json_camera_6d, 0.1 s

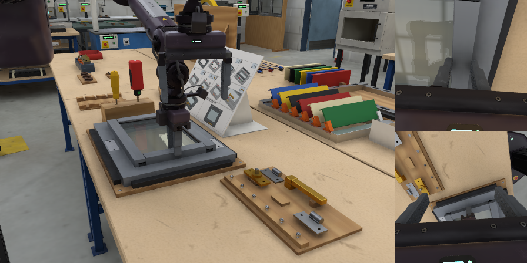R -6 -74 678, 0 93 37, -98 7 -17, 110. L -63 46 927, 0 92 38, 42 35 -84, 30. Base. Camera 452, 0 -93 -37
{"right": {"position": [-0.006, -0.074, 0.678], "rotation": [0.182, 0.368, -0.912, -0.983, 0.070, -0.168], "gripper": 0.110}, "left": {"position": [-0.063, 0.046, 0.927], "rotation": [0.906, -0.161, 0.392, 0.424, 0.349, -0.836], "gripper": 0.030}, "base": [0.000, 0.000, 0.000]}

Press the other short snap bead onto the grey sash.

{"right": {"position": [-0.004, -0.074, 0.678], "rotation": [0.182, 0.369, -0.912, -0.983, 0.069, -0.168], "gripper": 0.110}, "left": {"position": [-0.063, 0.055, 0.931], "rotation": [0.908, -0.158, 0.388, 0.419, 0.364, -0.832], "gripper": 0.018}, "base": [0.000, 0.000, 0.000]}
